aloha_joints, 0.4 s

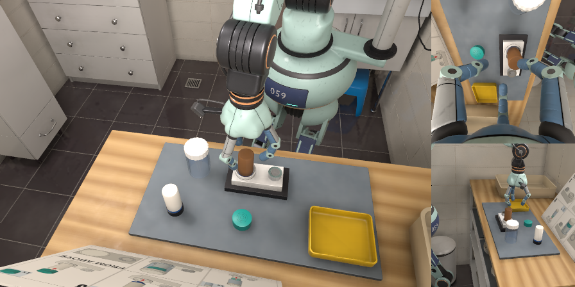R joints -8 20 105 -1 48 -162, 461 71 155, 0 1 -100, -99 15 0, 58, tips 0 -37 146, 32 18 146, -32 18 146. Torso joints 287. Base. Camera 824 263 670, -52 -38 -76, -54 84 -5
[-0.147, 0.352, 1.830, -0.014, 0.832, -2.834, 0.41, 0.000, -0.037, 0.146, 0.032, 0.018, 0.146, -0.032, 0.018, 0.146, 0.287, 0.000, 0.000, 0.000]

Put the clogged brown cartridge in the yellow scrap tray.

[-0.131, 0.300, 1.921, -0.020, 0.802, -2.828, 0.41, 0.000, -0.037, 0.146, 0.032, 0.018, 0.146, -0.032, 0.019, 0.146, 0.287, 0.000, 0.000, 0.000]
